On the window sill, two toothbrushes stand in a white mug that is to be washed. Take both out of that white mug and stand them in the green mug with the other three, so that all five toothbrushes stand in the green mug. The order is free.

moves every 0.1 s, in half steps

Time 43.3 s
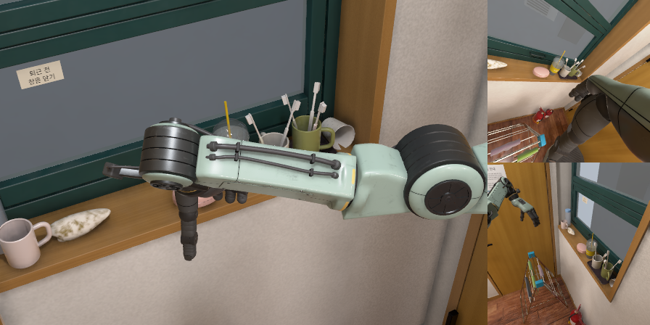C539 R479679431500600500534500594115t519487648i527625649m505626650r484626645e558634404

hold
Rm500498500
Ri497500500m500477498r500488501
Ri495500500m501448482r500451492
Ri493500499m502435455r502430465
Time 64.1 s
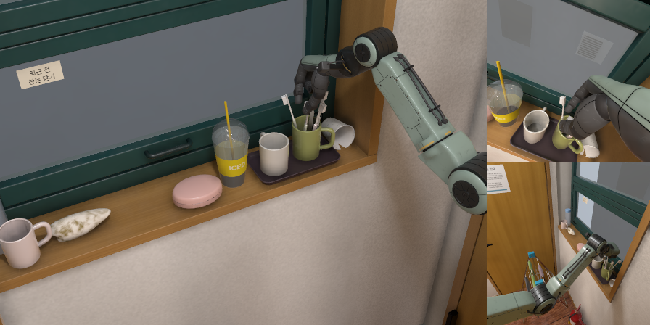C539 R529710561470595499463489592010t520536649i521576650m508553584r486549577e607703476

hold
Rm500500503r500500501
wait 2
R500484500t500497500i499503500m500500502
R500468500m500500501
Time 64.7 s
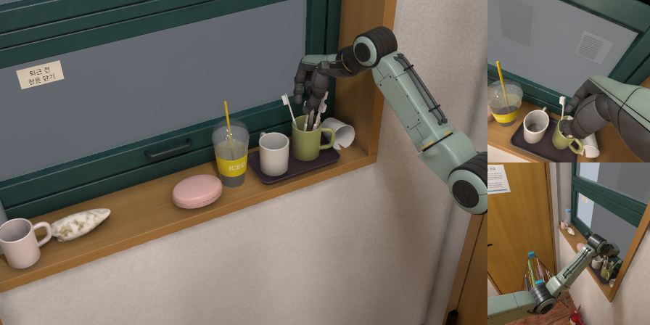C539 R529710561470595499463489592009t520536649i521576650m508553589r486548580e607702476

R504450496
R513440491t500498500i500502500
R529440475t500495500i499505500
R545452456t500492500i499508500
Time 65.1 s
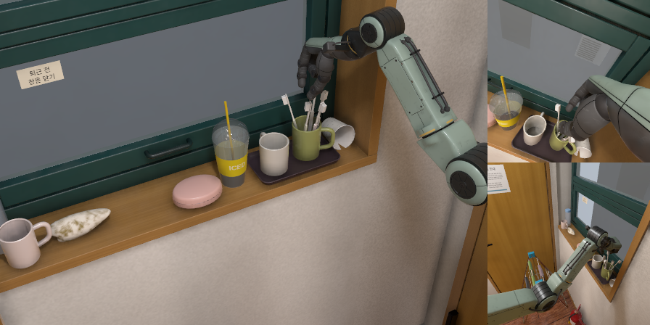C539 R532697559469595500463489592015t519532649i520580650m508553590r486548580e606699478

R550466449t500490500i499510500
R547474453t500489500i499511500
R536484466t500489500i500511500
R524490478t500489500i500511500
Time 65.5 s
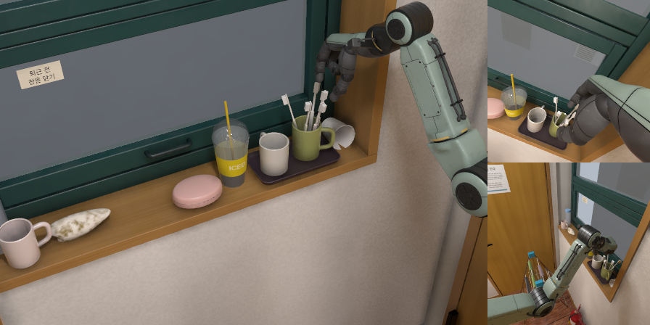C539 R542691549469595500463488592034t519520649i519593650m508553590r486548580e609704476

Rt500492500
R504500498
hold
hold
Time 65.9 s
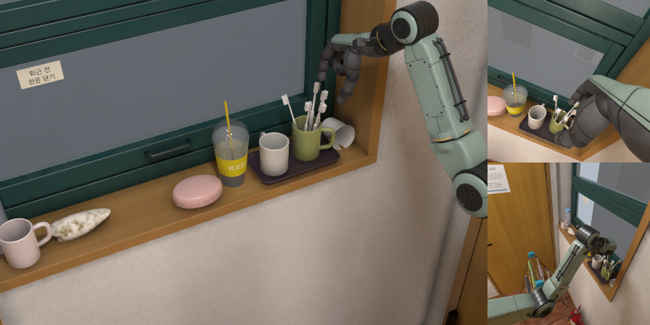C539 R543690547470595499463489592046t519512649i520600650m508553590r486548580e610705476

hold
hold
hold
hold
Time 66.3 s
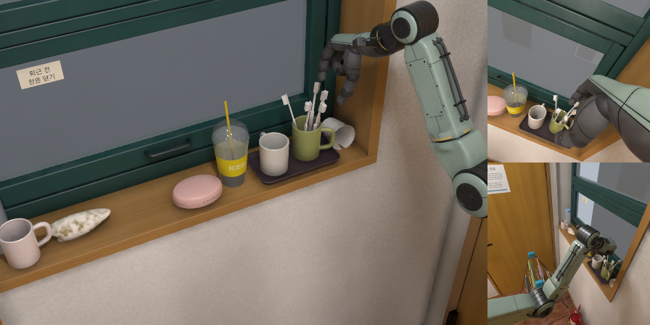C539 R543690547470595499463489592046t519512649i520600650m508553590r486548580e610705476

hold
hold
hold
hold
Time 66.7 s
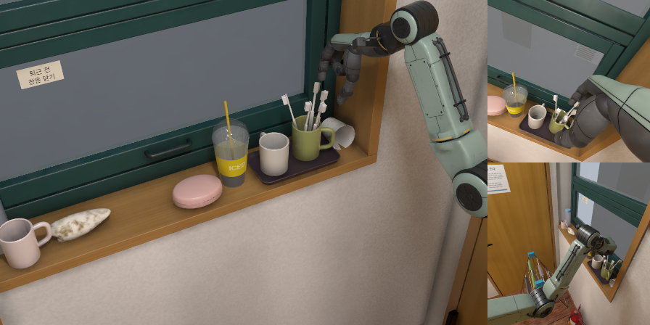C539 R543690547470595499463489592046t519512649i520600650m508553590r486548580e610705476

done
